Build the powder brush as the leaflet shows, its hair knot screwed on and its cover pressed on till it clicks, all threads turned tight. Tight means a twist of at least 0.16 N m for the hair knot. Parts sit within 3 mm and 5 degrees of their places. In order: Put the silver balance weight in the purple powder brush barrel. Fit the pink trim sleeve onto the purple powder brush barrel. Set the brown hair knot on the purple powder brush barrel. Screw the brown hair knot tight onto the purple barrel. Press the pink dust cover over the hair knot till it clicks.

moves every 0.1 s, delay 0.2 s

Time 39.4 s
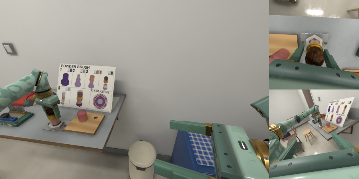C528 R513550286412522543546515588110e608589240 L390603367500600500406500533049e384555295

L500500499500540499490
L500500499499550500490
L500500499499552500500
L500500499499553499500
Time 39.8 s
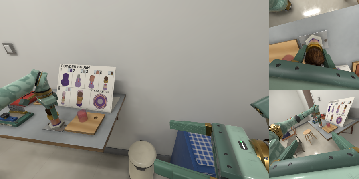C528 R513550286412522543546515588110e608589240 L390603367500600500429500570049e384554295

L500500499499552499500
L500500499499553499500
L500500499499553500500
L500500500499553500500
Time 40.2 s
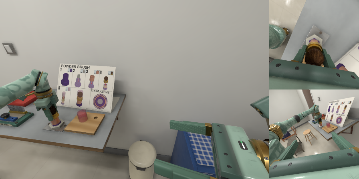C528 R513550286412522543546515588110e608589240 L390603367500600500501500600049e384552295

L499500500499553499500
L499500500499553499500
L500500500499553500500
L500500500500553500500
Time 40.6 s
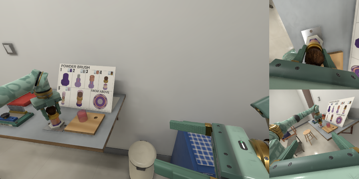C528 R513550286412522543546515588110e608589240 L390603367501600500572500569049e384551295

L500500500500553500500
L499500500500553500500
L499500500499553500500
L500500500499553500500
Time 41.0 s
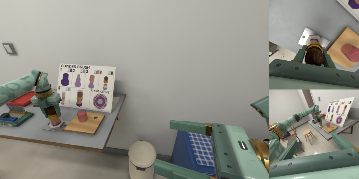C528 R513550286412522543546515588110e608589240 L390604367500600500600500506049e383550295

L500500500500553500500
L500500500500552499500
L499500500500552499500
L500500500500553500500
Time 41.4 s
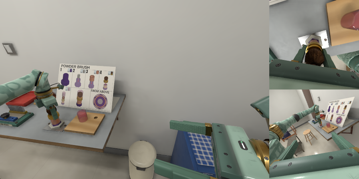C528 R513550286412522543546515588110e608589240 L390604367500600500574500432049e383549295

L500500500500553500500
L500500500500553500500
L500500500500553500500
L500500500499553500500
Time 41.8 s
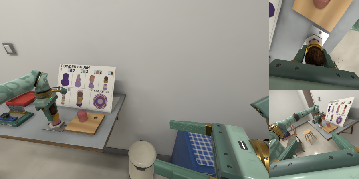C528 R513550286412522543546515588110e608589240 L390604367500600500503500400049e383548295

L500500500499552500500
L500500500500539499500
L500499500500518499500
hold
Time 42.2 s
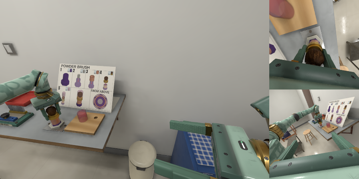C528 R513550286412522543546515588110e608589240 L390604367500600500431500428049e383547295

hold
L500499500501500501514
hold
hold
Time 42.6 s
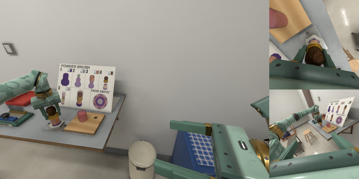C528 R513550286412522543546515588110e608589240 L390604367501600500420500439049e383547295

L500500499500486500500
L500500499500465500500
L500500499500452500500
L500499500501448500500
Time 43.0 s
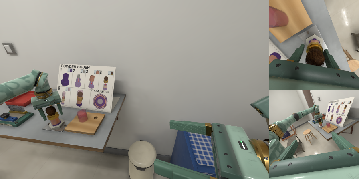C528 R513550286412522543546515588110e608589240 L390604367500600500425500433063e383547295

L500499500501448501500
L500500499501448501500
L500500499501447500500
L500499499501448500500
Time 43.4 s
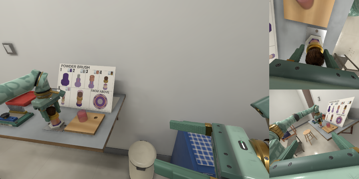C528 R513550286412522543546515588110e608589240 L390604367500600500491500400063e383548295

L500499499500448501500
L500500499500448501500
L500500500501447501500
L500499500501448501500
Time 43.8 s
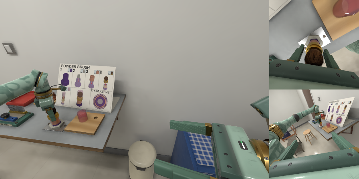C528 R513550286412522543546515588110e608589240 L390604367500600500564500423063e383549295

L500499499501448500500
L500500499501448500500
L500500499501448501500
L500500499500447501500
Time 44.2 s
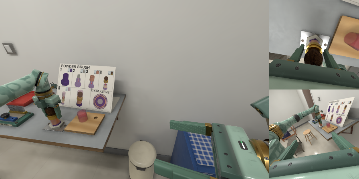C528 R513550286412522543546515588110e608589240 L390604367500600500600500493063e383551295

L500499500500448501500
L500499500501448500500
L500500499501449501500
L499500499500448501500
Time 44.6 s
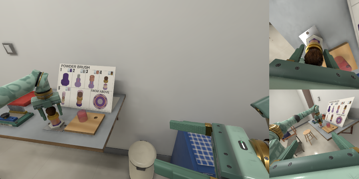C528 R513550286412522543546515588110e608589240 L390604367500600499569501573063e384552295

L500499500501447500500
L500500499501447500500
L500499499500449501500
L500499499500449501500
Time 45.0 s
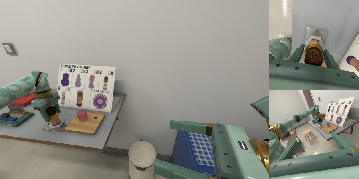C528 R513550286412522543546515588110e608589240 L389604367500600500496500600063e384554295

L501500500501448501500
L500500499501448500500e499500500
L500499499500448500500
L500499499500448500500
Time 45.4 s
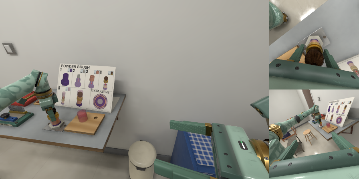C528 R513550286412522543546515588110e608589240 L390604367500600500434500575063e384555295

L500500500501448501500
L500500500501448501500
L500500499500461500500
L500500499500483500500
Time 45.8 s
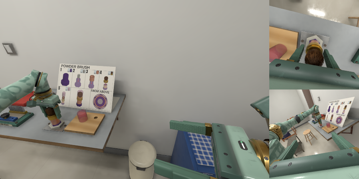C528 R513550286412522543546515588110e608589240 L390604367500600500400500506063e384556295

L500499500500496500500
hold
L500499499500500500460
L500499499500504500460
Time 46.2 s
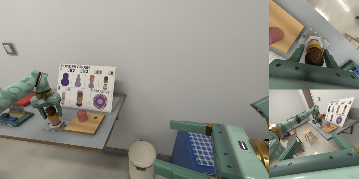C528 R513550286412522543546515588110e608589240 L390604367501600500404500471063e384557295

L499500499500510500460
L500500500500524500490
L500500500500541500490
L500500500499551499490
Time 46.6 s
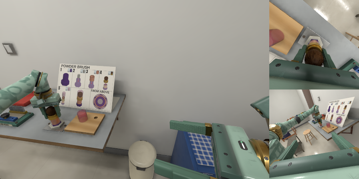C528 R513550286412522543546515588110e608589240 L390604367501600500403500478049e384556295

L500500500499553499500
L500500499500554499500
L501500499500554499500
L501500499499555500500
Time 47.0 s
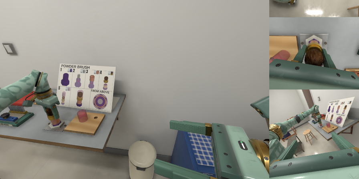C528 R513550286412522543546515588110e608589240 L389604367500600500416500554049e384554295

L501500499499555500500
L501500499498553499500
L501500499498553499500
L501500498498554499500
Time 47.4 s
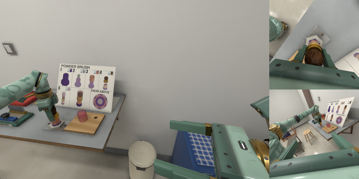C528 R513550286412522543546515588110e608589240 L389604367499600501474499596049e383553295

L501500498498555499500
L500500498498554499500
L500500498498554499500
L500500497498548500500
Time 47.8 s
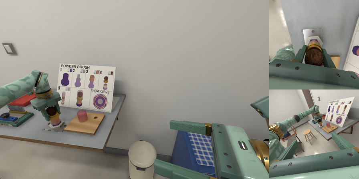C528 R513550286412522543546515588110e608589240 L390604367499600501552500585049e383552295

L500500497499540500500
L500500498498529500500
L499500498498521500500
L499500498499518500500
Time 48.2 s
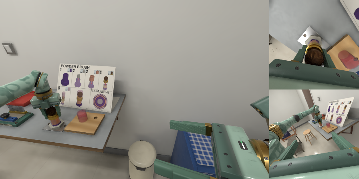C528 R513550286412522543546515588110e608589239 L390604367500600501595500530049e383551294

L499500498499517500500
L499500498499516501500
L499500498499516501500
L499500498499516501500
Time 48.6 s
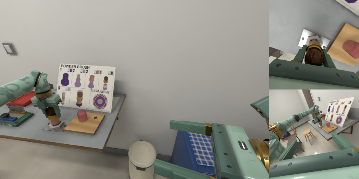C528 R513550286412522543546515588110e608589240 L390604367500600501600500497049e383550295

L499500498499516501500
L499500498499516501500
L499500498498516500500
L498500498498514500500
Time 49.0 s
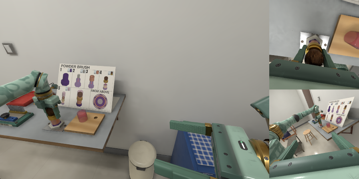C528 R513550286412522543546515588110e608589240 L390604367500600501596500473049e383550294

L499500498499510501500
L500499499500498500500
hold
hold
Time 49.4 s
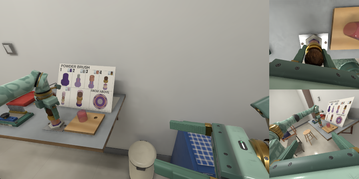C528 R513550286412522543546515588110e608589240 L390604367501600501590500457049e383550295

hold
hold
L500499499500500500521
hold
hold
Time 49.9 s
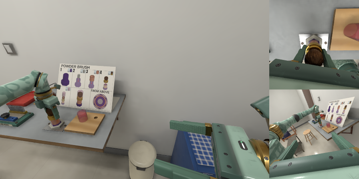C528 R513550286412522543546515588110e608589240 L390604367501600501592500461049e383550295

hold
L500498500501500500500
L500491501504500498500
L501482502508500496500
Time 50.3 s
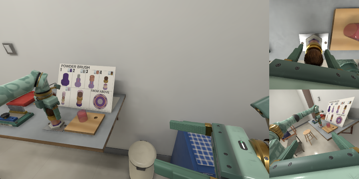C528 R513550286412522543546515588110e608589240 L390604367501600501592500461070e383550294

L501471503512501495500
L503464505515501493500
L507464509517501492500
L513470514518501492500
